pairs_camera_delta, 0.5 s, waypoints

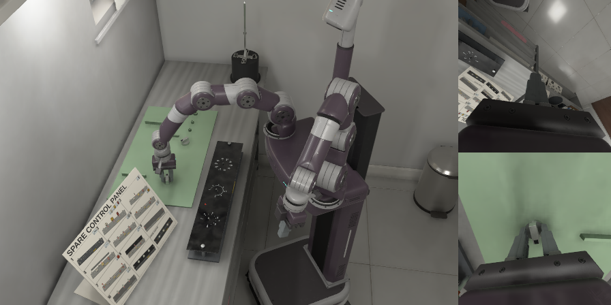R -269 110 2006, 4 72 70, -100 8 -3, 28. L 167 246 1417, -17 76 63, 34 64 -68, 0. Base. Camera 2309, -3 -72 -69

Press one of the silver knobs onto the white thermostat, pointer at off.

R: position x=+1 y=-1 z=-1 grip=-28 | L: position x=+0 y=+0 z=+0 rotation rx=+0.0 ry=-0.1 rz=+0.1 | base forward=+0 left=+0 turn_left=+0.0
